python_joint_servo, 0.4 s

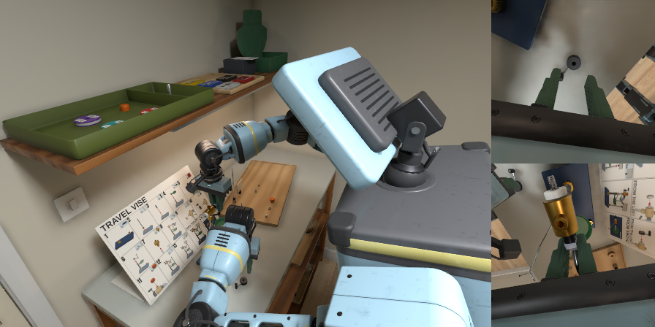R joints 120 10 -110 69 -71 84 -36, 544 -62 223, 0 -7 -100, 100 2 -1, 13. L joints 75 14 -75 99 -116 100 4, 409 12 75, 0 0 -100, -96 -28 0, 36. Torso joints 494. Base. Camera 86 508 782, 45 -75 -48, -87 -49 -4
right.servo_j([2.091, 0.169, -1.922, 1.206, -1.231, 1.463, -0.630])
right.gripper.move(0.013)
left.servo_j([1.317, 0.249, -1.310, 1.721, -2.027, 1.752, 0.078])
left.gripper.move(0.036)
torso.move(0.494)
base.move(0.000, 0.000, 0.000)

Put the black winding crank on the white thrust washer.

right.gripper.move(0.000)
left.servo_j([1.295, 0.244, -1.333, 1.693, -2.050, 1.723, 0.065])
